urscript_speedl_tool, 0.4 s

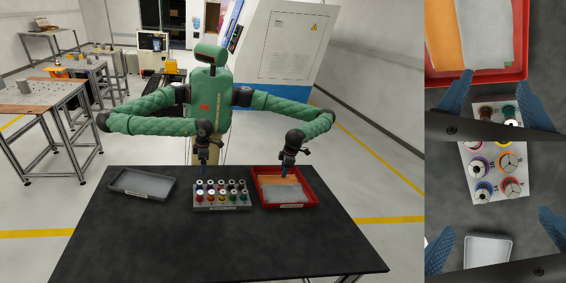R -6 655 762, 0 100 -1, 15 -1 -99, 106. L 422 690 786, 0 100 -1, -22 -1 -98, 56. Base. Camera 1747, 4 56 83, 100 -7 0

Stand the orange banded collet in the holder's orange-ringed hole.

speedl(in_tool([-0.047, -0.037, -0.040, 0.00, 0.01, -0.09]), a=5) # right
rq_move(1) # right
speedl(in_tool([0.000, 0.000, 0.000, 0.00, 0.00, 0.00]), a=5) # left
rq_move(125) # left
set_base([0.000, 0.000, 0.000])
